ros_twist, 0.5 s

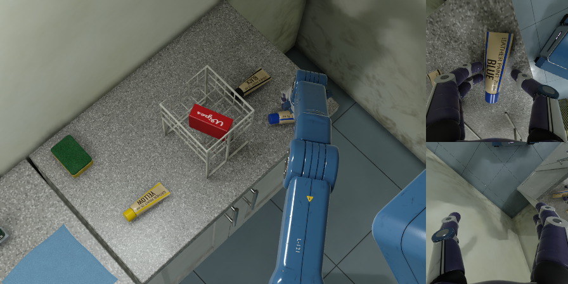R 660 -225 314, 0 0 -100, 0 100 0, 126, tips 0 -75 146, 12 74 147, -12 74 147. L 699 158 25, 11 3 -99, -95 -30 -11, 48, tips 0 33 145, 12 -32 147, -12 -32 147. Camera 8 374 1612, 36 -1 -93, 3 -100 2

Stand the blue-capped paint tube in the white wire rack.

right_twist: {linear: {x: 0.000, y: 0.000, z: 0.000}, angular: {x: 0.00, y: 0.00, z: 0.00}}
right_gripper: {position: 0.126}
right_thumb: {thumb_x: 0.000, thumb_y: 0.000, thumb_z: 0.000}
right_index: {index_x: 0.000, index_y: 0.000, index_z: 0.000}
right_middle: {middle_x: 0.000, middle_y: 0.000, middle_z: 0.000}
left_twist: {linear: {x: -0.011, y: 0.059, z: -0.004}, angular: {x: -0.46, y: 0.07, z: -0.09}}
left_gripper: {position: 0.039}
left_thumb: {thumb_x: 0.000, thumb_y: -0.011, thumb_z: 0.000}
left_index: {index_x: 0.000, index_y: 0.009, index_z: 0.000}
left_middle: {middle_x: 0.000, middle_y: 0.009, middle_z: 0.000}
